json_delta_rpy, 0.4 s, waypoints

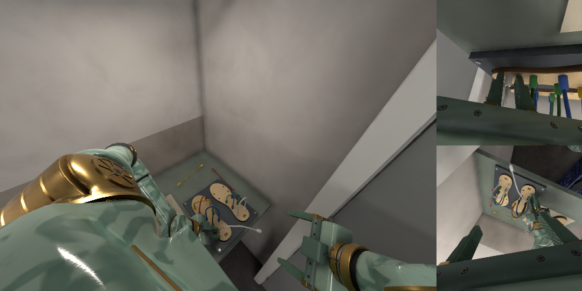R 310 37 306, 18 63 -76, -83 -32 -46, 100. L 253 242 33, 60 -33 -73, 50 87 1, 19. Base. Head 46 39. Camera 90 61 707, 54 56 -63, 72 -70 0

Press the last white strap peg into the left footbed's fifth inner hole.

{"right": {"position": {"x": 0.5, "y": 0.1, "z": -0.1}, "rotation": {"roll": 0.4, "pitch": 0.3, "yaw": -0.1}}, "left": {"position": {"x": -36.4, "y": 20.8, "z": 46.0}, "rotation": {"roll": 0.6, "pitch": 0.3, "yaw": -0.2}}, "base": {"forward": 0.1, "left": -0.3, "turn_left": 0.1}}
